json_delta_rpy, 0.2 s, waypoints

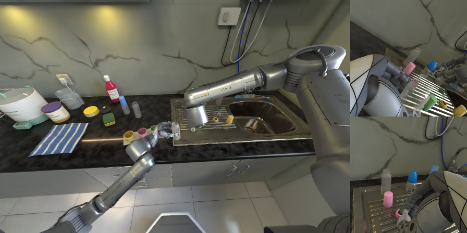R 634 -97 1010, 44 25 -86, 76 -62 20, 10, tips 16 36 134, 26 62 135, 7 63 135, -11 46 63. L 550 -15 957, 20 -93 -31, -98 -21 1, 33, tips 14 -25 134, 25 -74 135, 7 -75 135, -11 -74 131. Camera 137 -2 1470, 71 -2 -70, -3 -100 0

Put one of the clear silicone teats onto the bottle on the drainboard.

{"right": {"position": {"x": -33.9, "y": 34.3, "z": 24.3}, "rotation": {"roll": -1.4, "pitch": 1.2, "yaw": 9.4}, "grip": 0.00, "thumb": {"thumb_x": -1.0, "thumb_y": 6.0, "thumb_z": -1.8}, "index": {"index_x": -0.6, "index_y": -2.6, "index_z": -0.8}, "middle": {"middle_x": -0.2, "middle_y": -3.8, "middle_z": -1.8}, "ring": {"ring_x": 0.0, "ring_y": -0.4, "ring_z": 0.4}}, "left": {"position": {"x": -0.1, "y": 0.2, "z": -0.1}, "grip": 0.18, "thumb": {"thumb_x": 2.0, "thumb_y": -41.0, "thumb_z": -17.0}, "index": {"index_x": -3.0, "index_y": 23.4, "index_z": -7.9}, "middle": {"middle_x": -0.1, "middle_y": 13.2, "middle_z": -4.2}, "ring": {"ring_x": 0.1, "ring_y": 6.2, "ring_z": -1.7}}}
